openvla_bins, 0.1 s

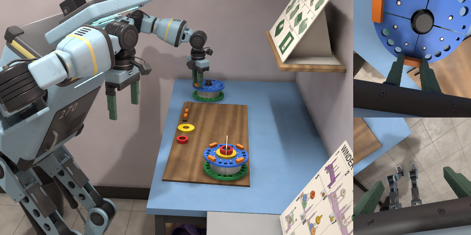R -148 -29 1320, 0 91 42, -41 38 -83, 110. L 96 -159 2156, 0 91 42, 57 35 -74, 29. Base. Camera 841, 0 -91 -42

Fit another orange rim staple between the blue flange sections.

128 128 128 128 128 128 255 128 129 128 128 129 128 48 128 128 128
